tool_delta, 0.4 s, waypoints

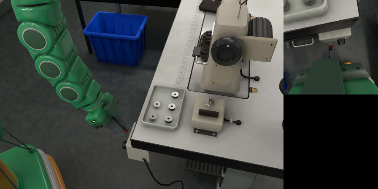R -109 664 477, 49 86 -14, -27 0 -96, 12. Camera 1360, -5 73 68, 100 7 0

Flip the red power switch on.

R504501486500501499511
